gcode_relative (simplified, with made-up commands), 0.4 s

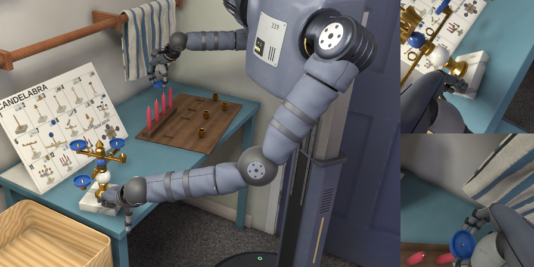R 208 -635 181, -1 -1 -100, 35 -93 0, 45, tips 15 14 124, 24 74 125, 6 74 125, -10 43 56, -22 41 51. L 527 -69 33, 12 -16 -98, -13 98 -17, 96, tips 15 12 123, 21 -99 126, 4 -106 125, -13 -107 122, -28 -104 102. Base. Camera 735 935 882, -36 -79 -49, -91 40 3

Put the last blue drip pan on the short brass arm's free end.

T1 G91 G1 X72.1 Y93.5 Z16.8 A0.3 B0.0 C22.6 S30.1
